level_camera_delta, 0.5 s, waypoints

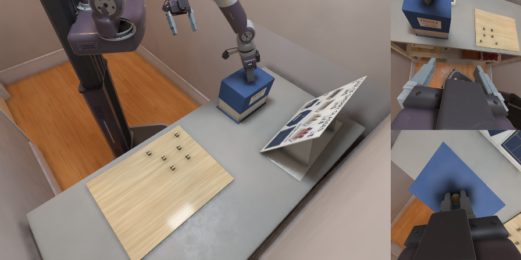R 249 657 815, 27 96 4, 8 2 -100, 23. L -42 544 997, 30 73 -61, -83 -11 -54, 94. Base. Camera 845, 1 79 61, 100 -1 0

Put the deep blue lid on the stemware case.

R493510502498500495478 L500500500500500500500 B500500500
